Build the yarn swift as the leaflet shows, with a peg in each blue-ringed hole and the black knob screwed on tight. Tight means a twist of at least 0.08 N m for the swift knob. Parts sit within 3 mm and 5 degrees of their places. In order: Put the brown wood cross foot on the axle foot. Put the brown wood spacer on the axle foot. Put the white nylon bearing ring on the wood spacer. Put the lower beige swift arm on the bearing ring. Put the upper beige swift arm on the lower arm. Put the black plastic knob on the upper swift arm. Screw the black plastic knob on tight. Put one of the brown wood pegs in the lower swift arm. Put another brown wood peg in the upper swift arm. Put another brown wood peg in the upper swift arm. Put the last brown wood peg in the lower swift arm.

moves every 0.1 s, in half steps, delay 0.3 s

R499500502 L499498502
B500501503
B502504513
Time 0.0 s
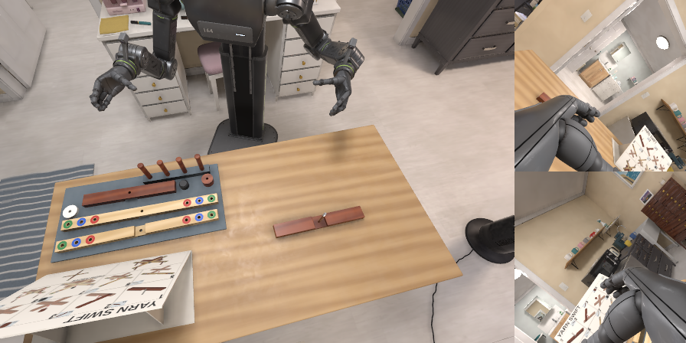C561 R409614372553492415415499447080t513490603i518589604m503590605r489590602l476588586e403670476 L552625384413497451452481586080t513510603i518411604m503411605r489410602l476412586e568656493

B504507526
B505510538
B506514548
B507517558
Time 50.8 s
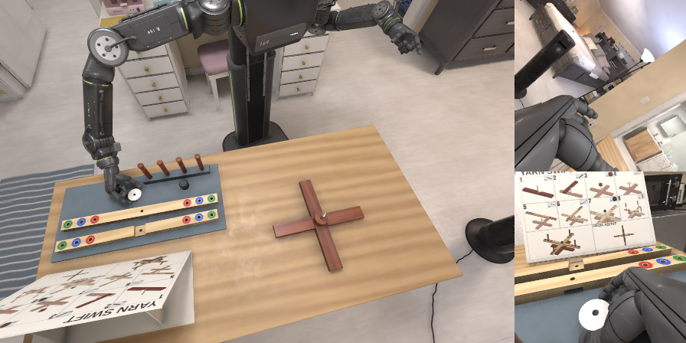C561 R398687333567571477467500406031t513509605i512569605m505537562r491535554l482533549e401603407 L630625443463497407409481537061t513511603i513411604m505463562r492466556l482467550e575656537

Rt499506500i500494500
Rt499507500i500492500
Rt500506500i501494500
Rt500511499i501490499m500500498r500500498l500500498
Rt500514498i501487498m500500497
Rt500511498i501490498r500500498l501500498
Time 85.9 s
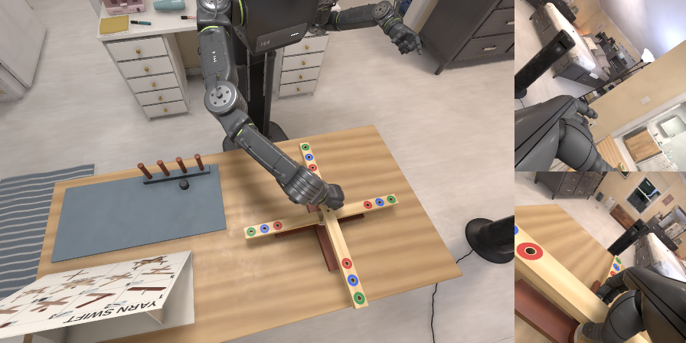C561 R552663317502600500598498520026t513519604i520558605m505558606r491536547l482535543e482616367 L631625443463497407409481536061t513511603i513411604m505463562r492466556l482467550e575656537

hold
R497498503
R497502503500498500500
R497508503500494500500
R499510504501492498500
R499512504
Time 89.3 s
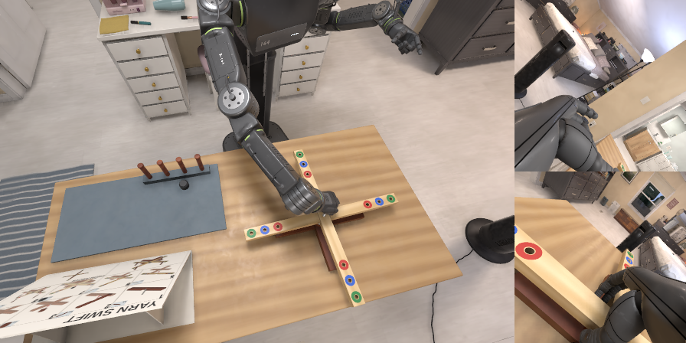C561 R551675318502600502597498525043t513511604i520567606m505567606r491534553l481533547e490619369 L631625443463497407409481537061t513511603i513411604m505463562r492466556l482467550e575656537

R492446504l500500501
R481428506500502500500l500500501
R461428509500504500500l500500501e417480483
R425446518500508500500l500500501
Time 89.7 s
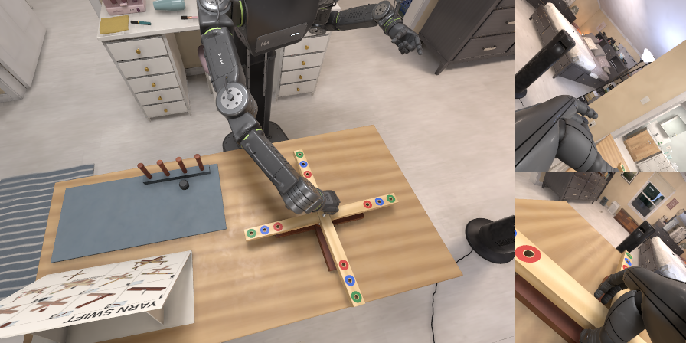C561 R551672318502600502597498525043t513511605i520567606m505567606r491534555l482533548e489619369 L631625443463497407409481537061t513511603i513411604m505463562r492466556l482467550e575656537

R390472526500510500500
R357498535500512500500l501500501
R336514540500512500500
R325522543500512500500
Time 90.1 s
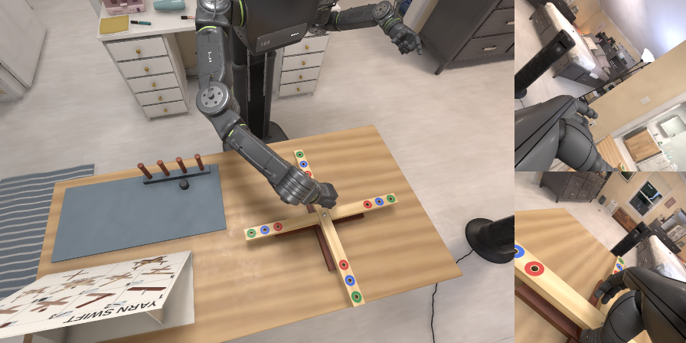C561 R545662319502600501598498522043t513511605i520567606m505567606r491534556l482533549e477616366 L631625443463497407409481537061t513511603i513411604m505463562r492466556l482467550e575656537

R320522543500510500500e335494557
R320522543502508501500e348482566
R321520541501506503500e363474572
R319518541501506503500e374464578
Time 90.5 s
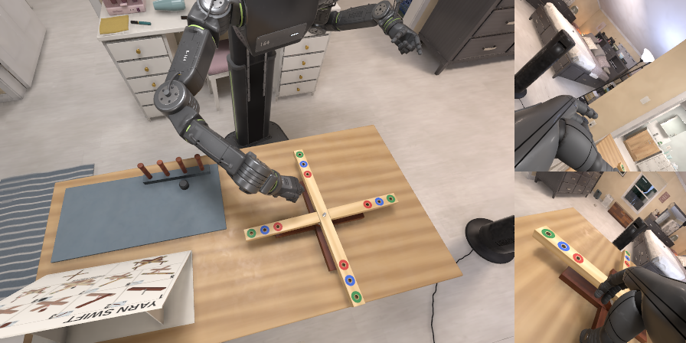C561 R520664324502600500599498515043t513511605i520567606m505567606r491534556l482533550e449619370 L631625443463497407409481537061t513511603i513411604m505463562r492466556l482467550e575656537

R319516541501506503500e386454580
R319516541
R319514541502506501500
R319512541
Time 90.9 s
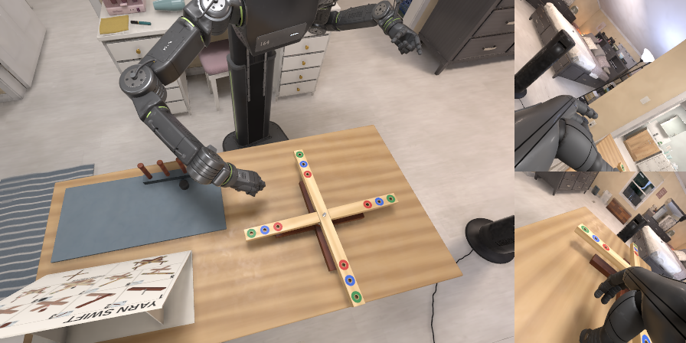C561 R492667331501600500599499511043t513511605i520567606m505567606r491534556l482533550e425615381 L631625443463497407409481537061t513511603i513411604m505463562r492466556l482467550e575656537

R322510537499506502500
R331512536
R354516532
R391524524501502503500
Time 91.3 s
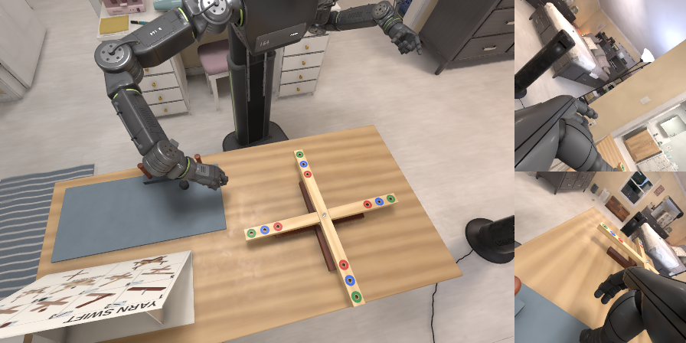C561 R464670337501600500600499508043t513511605i520567606m505567606r491534556l482533550e410607393 L630625443463497407409481537061t513511603i513411604m505463562r492466556l482467550e575656537

R428528516
R462522510
R483512505
hold
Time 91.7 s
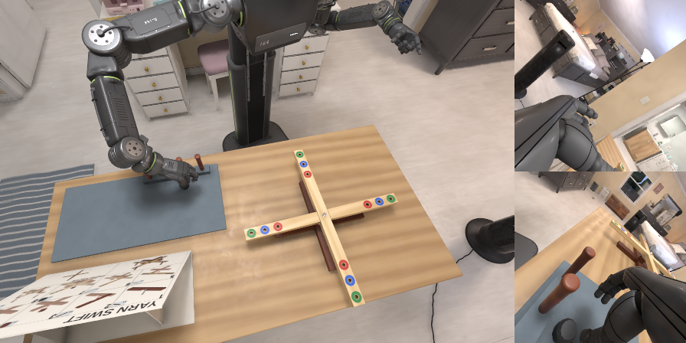C561 R444672341501600500600499507043t513511605i520567606m505567606r491534556l482533550e404599402 L630625443463497407409481537061t513511603i513411604m505463562r492466556l482467550e575656537

hold
hold
hold
hold
hold
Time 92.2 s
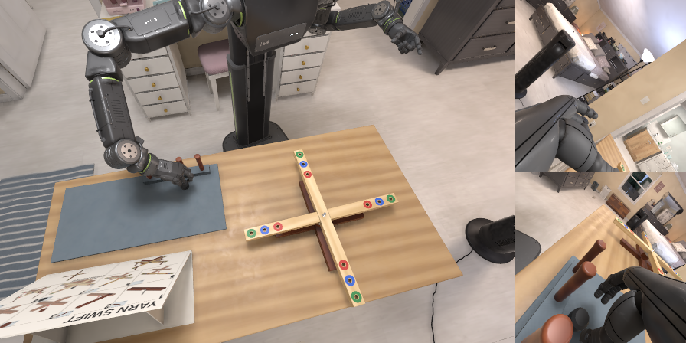C561 R439675342500600500600500506043t513511605i520567606m505567606r491534556l482533550e404599402 L630625443463497407409481537061t513511603i513411604m505463562r492466556l482467550e575656537

R504500501
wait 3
R503514503
R503530503
R503542503
R501546503t500503500i500497500m500496500
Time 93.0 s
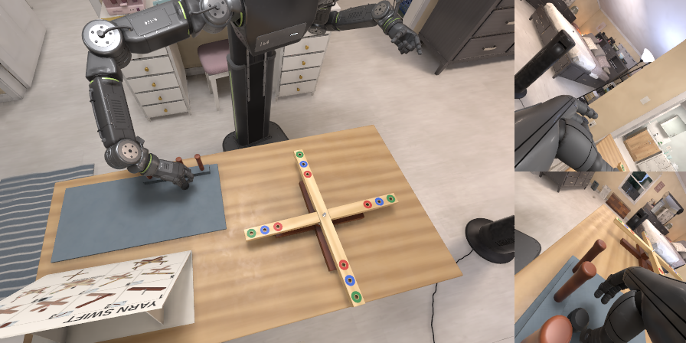C561 R439675342500600500600500506043t513511605i520567606m505567606r491534556l482533550e404599402 L630625443463497407409481536061t513511603i513411604m505463562r492466556l482467550e575656537

R499542502t500509500i500491500m500491500
R501536503t500512500i500488500m500488500
R499524502t500505499i500497499m500497499
R501512503t500499500i500498500m500498500
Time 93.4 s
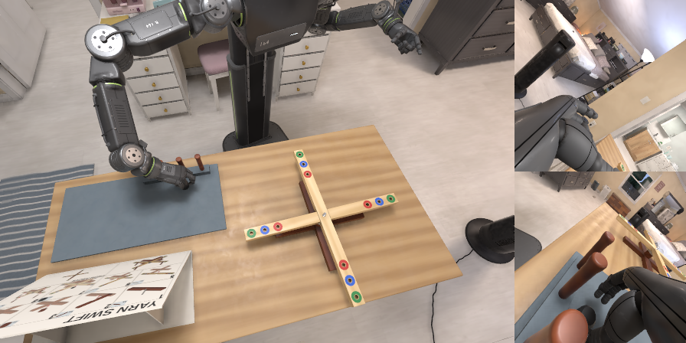C561 R439681342500600500600500507042t513512605i520567606m505567606r491534556l482533550e405601401 L630625443463497407409481536061t513511603i513411604m505463562r492466556l482467550e575656537

Rt501508498i499495498m500496498r500500499
Rt501515496i499490498m500491497r500500497l500500498
Rt502521494i499489497m500489496
Rm500490497
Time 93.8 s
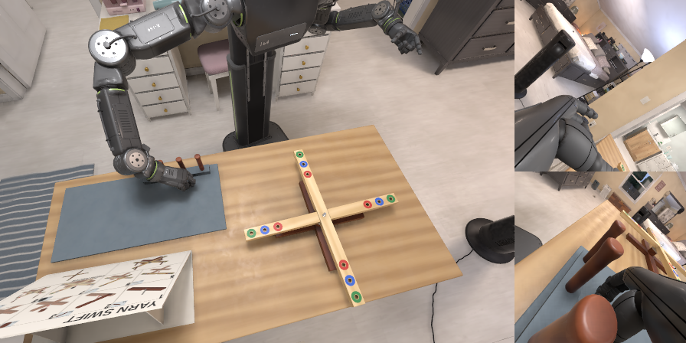C561 R439685342500600500600500507028t513518604i520560605m505559605r491534556l482533550e406604399 L630625443463497407409481537061t513511603i513411604m505463562r492466556l482467550e575656537

R500488500r500500498l501500498
R500474500r500500498
R502456501t501513497i499493499m500494498r500500498l501500498
R501442503r500500498l500500498
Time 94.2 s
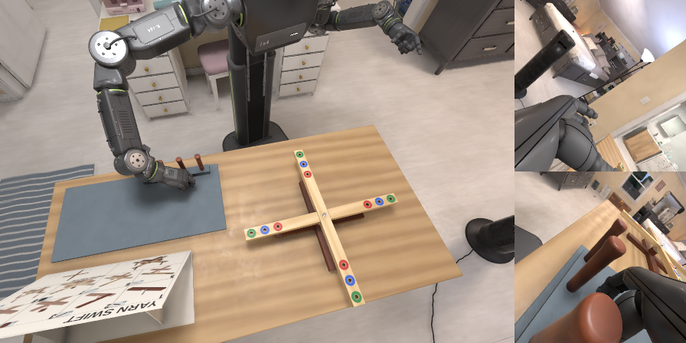C561 R439686342500600500600500507024t513520604i520557605m505557605r491533553l482533548e406604399 L630625443463497407409481537061t513511603i513411604m505463562r492466556l482467550e575656537

R501438503r500500498
R501444503r500500498l500500498
R499460502
hold
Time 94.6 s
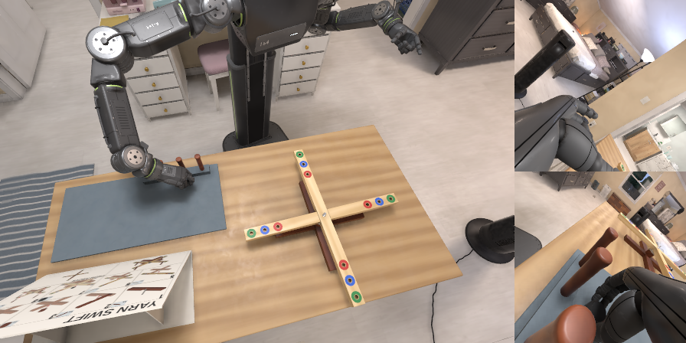C561 R439680342500600500600500506024t513520604i521557605m505557605r492533551l483533546e405601401 L630625443463497407409481536061t513511603i513411604m505463562r492466556l482467550e575656537

hold
Rt501514497r500501499l500501499
hold
hold
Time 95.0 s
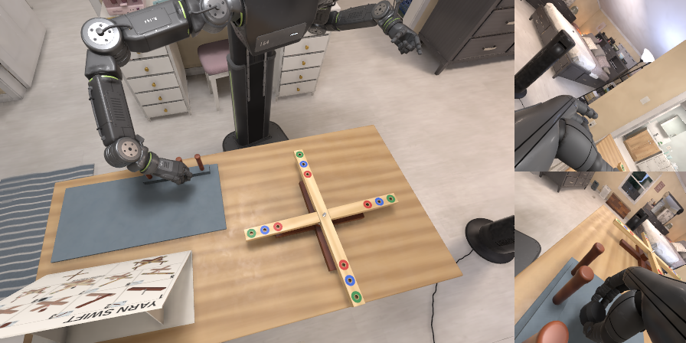C561 R439674342500600500600500507024t513520604i521557606m505557605r492533549l482533544e403598403 L630625443463497407409481536061t513511603i513411604m505463562r492466556l482467550e575656537

R506478500 L496508488503506499500t500495501i500510501
R518458498500502500500 L489516471506512496500t500489501i500515501
R545444489500504500500r500501499l500501500 L478532443507520492500t500488501i500515501
R577442481500506500500 L469546416510526489500t500487500i500513500
R613450469501506498500 L456558392513530488500t500488500i500513500
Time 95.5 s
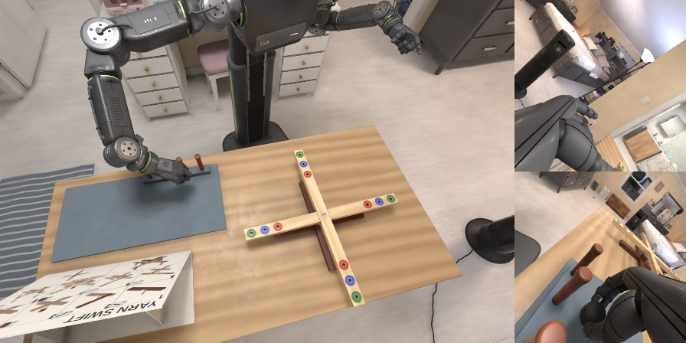C561 R439673342500600500600500507024t513520604i521557606m505557605r492534548l482534543e403598403 L630625442463497407409481537058t513509604i513414605m505463562r492466556l482467550e575656537

R642462462501508498500 L448566375514532484500t500488500i500512500
R659474456501508498500 L440570367514534484500t500489500i500512500
R666480454501510498500t501515496i498492498m499493498r499501500 L435570363515532482500t500490500i500511500
R668484453499510497500t501517495i498491497m499492497e573558422 L430568364516530480500t500491500i500505500
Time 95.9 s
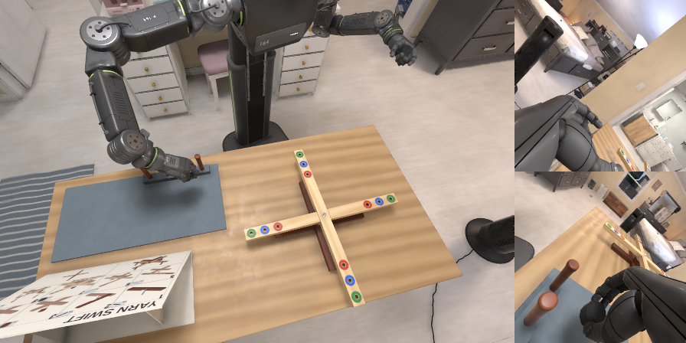C561 R449664339500600500600500504024t513520604i521557606m505557605r492535547l482535543e404598402 L625631431452503413413483547032t513494605i513433605m505464562r492466556l482467550e582657533

R668484455499510497500t502519495i498490497m500491497 L428566365516528480500t500490500i500504500
R670484455499508497500t502520494 L425564366515528478500t500497499i501506499e538528384
R670484455499508497500 L423564366515526478500t501487496i503518494m500500498r500500498l500500498
R671486456498508499500t501520494 L423564366513526477500t500497500i500501500m500499500r499500500l500499500
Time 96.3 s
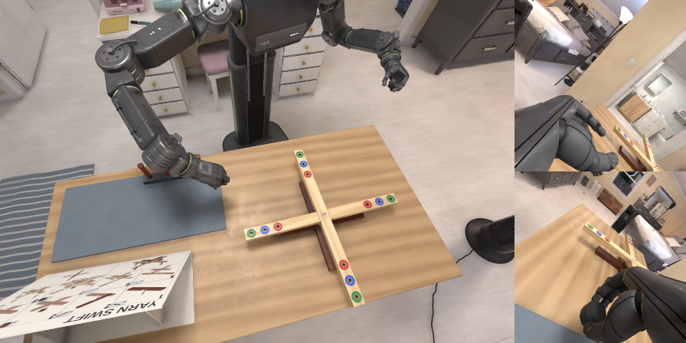C561 R474661332500600502600500499024t513520604i520557605m505557605r491536547l482535543e413608391 L615643409438514423422486561014t513481605i513446605m505464562r492466556l482467550e594661521

R670486455498510499500 L422562363513524477500t500493498i500504498m500500499r500500499l500500499
R670486455498510499500 L422562363511524476500t501485494i502511494m500500498r500500498l500500498
R670486455499510497500 L422562363511524476500t500502501i500496501m500500501r500500501l500500501
R670488455499510497500 L421562365509524476500t500496500i500501500m500501500r499500500l501500500
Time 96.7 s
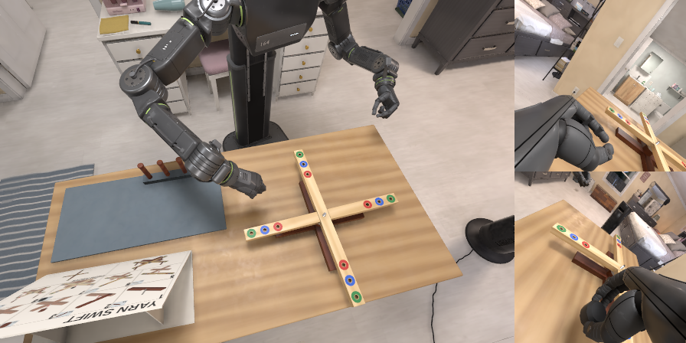C561 R501659324501600502600499495024t513520604i520557605m505557605r491536547l482535543e429615378 L603654388430527434430490571000t513471603i515458603m505463561r492466555l482467549e599665503

R669492457498508499500e668488465 L421560365509522476500t499506502i498491503m500500502r500500502l500500502
R655502461498508499500 L420560364509522476500
R633514468498508499500 L415560365506520477500t500505502i499493502e475466357
R596528477 L410558367506520477500e487448359
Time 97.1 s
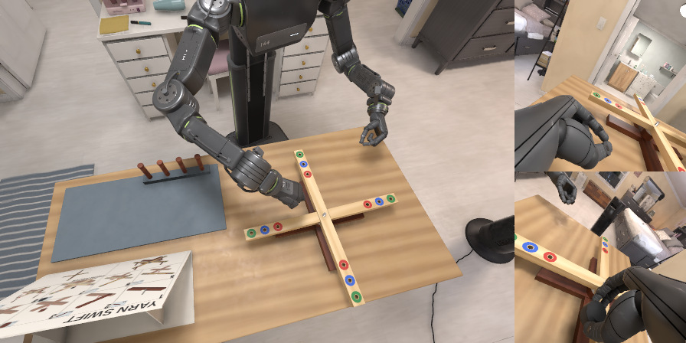C561 R527657317502600502599498489024t513520604i520557605m505557605r491536547l482535543e452617369 L591664367425539446439494579000t513468603i514455603m505463562r492466555l482467549e599666481

R560538488 L405556374506516479500e480442363
R530530494 L401548392505512481500e462446377
L400540412503508486500
Rt500513497i499493498m500494498r500501499 L410528437502504490500
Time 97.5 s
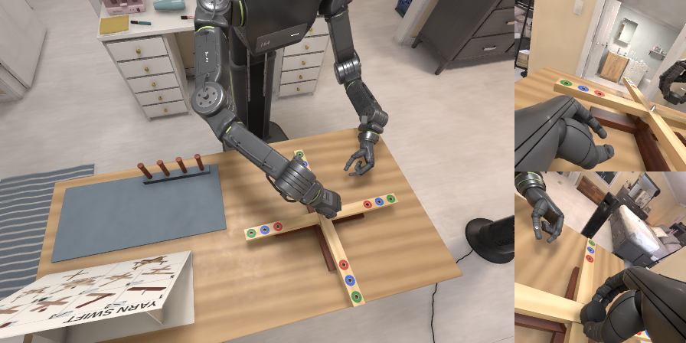C561 R550659311502600503599498485024t513520604i520557605m505557605r491536547l482535543e476615366 L578675346425550457449497586004t512473605i513449605m505463563r492466556l482467550e595662460

R499502504 L427518456
L453508477
L476504489
hold
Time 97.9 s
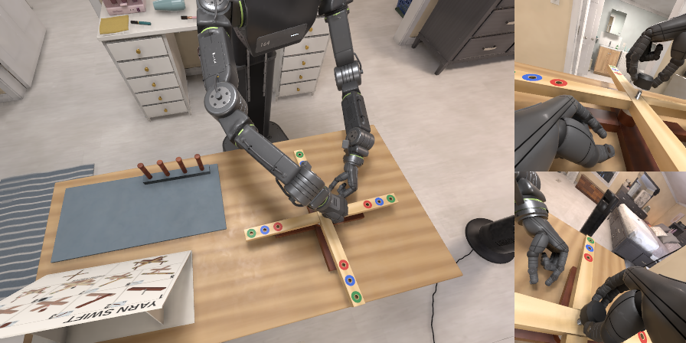C561 R554663309503600502599498485024t513520604i520557605m505557605r491536547l482535543e482616367 L563682330426557463454499589004t513473605i513449605m505463563r492466556l482467550e589655443

hold
hold
hold
L499498504
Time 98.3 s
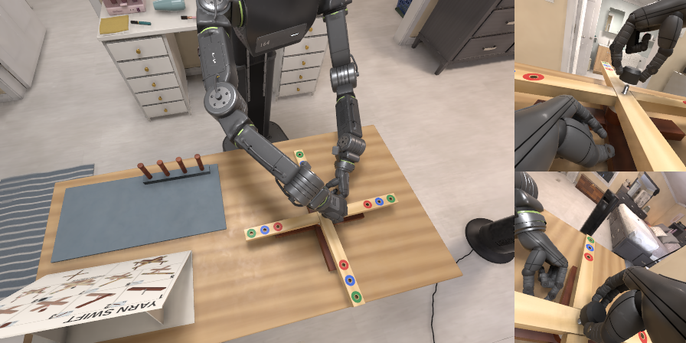C561 R553663309503600502599498485024t512520604i520557605m506557605r491536547l482535543e482616367 L558684327427558463454500589004t513473605i513449605m505463563r492466556l482467550e584653439

hold
R498496506 L498496506
hold
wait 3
Rt501512497i500494499
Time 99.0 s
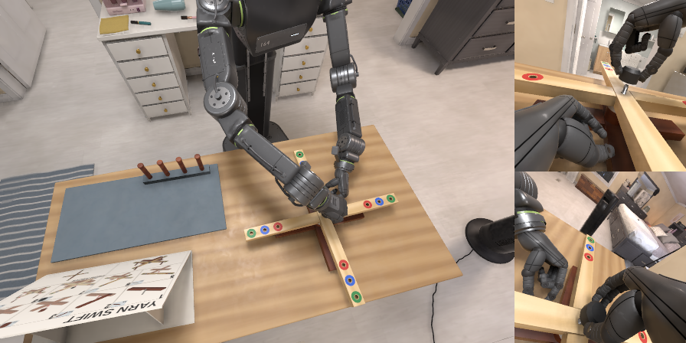C561 R553663309503600502599498485024t512520604i520557605m506557605r491536547l482535543e481616367 L557684327427558463454500589004t513473605i513449605m505463563r492466556l482467550e584654439

Rt501511497m499495498
Rt501510498i499495499
hold
Rt501509498i499496499m500496499
hold
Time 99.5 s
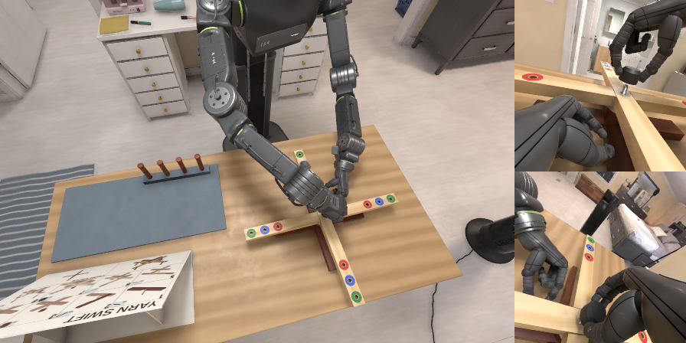C561 R553663309503600502599498485024t513520604i521557605m505557605r491536547l482535543e481616367 L557684327427558463454500589004t513473605i513449605m505463563r492466556l482467550e584654439

hold
R501500504
R501504504t500508499
R500510506499502502500
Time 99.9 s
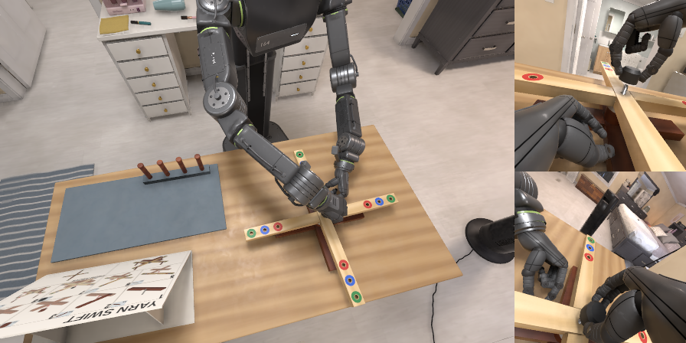C561 R553663309503600502599498485025t513520604i520557606m505557605r491536547l482535543e481616367 L557684327427558463454500589004t513473605i513449605m505463563r492466556l482467550e584654439

R500512506
R500514506
R499514504
R499514504
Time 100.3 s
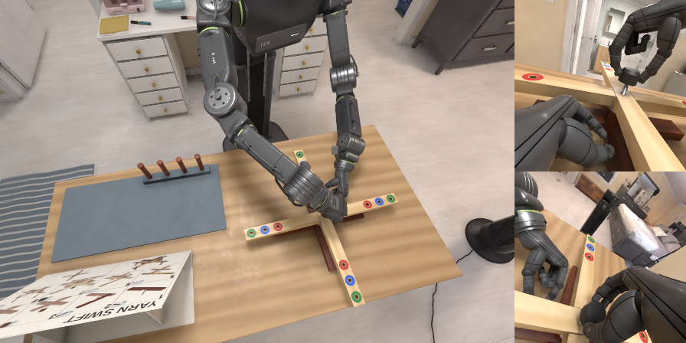C561 R553664310502600502599498485025t513519604i520557605m505557605r491536547l482535543e481617367 L557684327427558463454500589004t513473605i513449605m505463563r492466556l482467550e584654439

R499512504
R501508504
hold
hold
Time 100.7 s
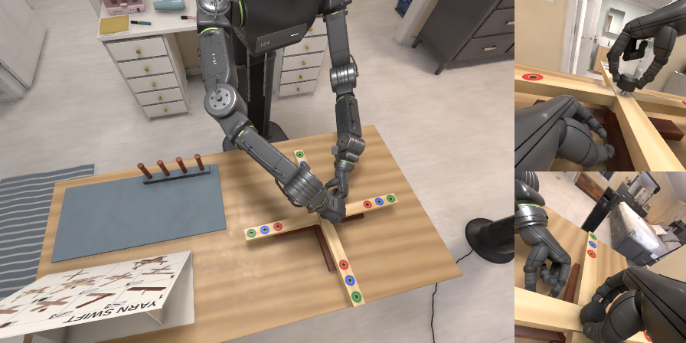C561 R553666310502600502599499484025t513519605i520557605m505557605r491536547l482535543e482618367 L557684327427558463454500589004t513473605i513449605m505463563r492466556l482467550e584654439

R499500504499502502500t500510498 L491498501
R499500502497510503500t501515496i499493498m500493498 L481498495
R497500501496544505500t502522493i499490497m500490496 L475498493
R497500501497580503500 L476500491e489488483
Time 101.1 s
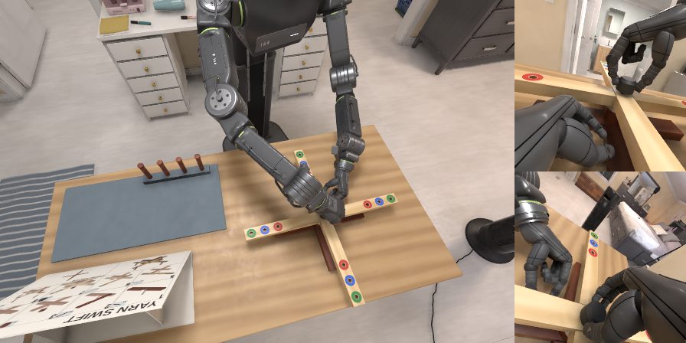C561 R553667310502600502599499484025t513519605i520557605m505557605r491536547l482535543e482618367 L557684327427558463454500589004t513473605i513449605m505463563r492466556l482467550e584654439

R499500504499610502500t502523493i498488497m500488496 L482504496e498488487
R500500506498624499500t501522493 L490508498e504488489
R501500504499630497500
R501500503497632497500t501520494i498489497m500489496 L499504502
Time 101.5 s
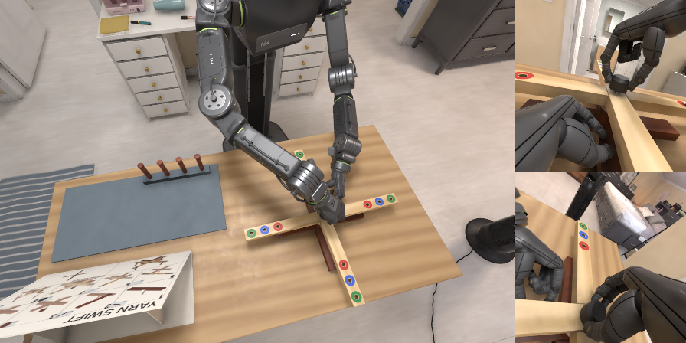C561 R553667309499600500591501459023t513521604i521557605m505557605r491536547l482535543e478618367 L554684326427558463454500589004t513473605i513449605m505463563r492466556l482467550e582653438

R501500503496634499500t501518495i498490497m500490497
R499500502496628499500t501513497i499493498m500493498e582494509 Lt498500499
R499500502497592501500t501505499i500497499m500497499
R499500502497544501500t501500500i500501500m500501500 Lt498501499
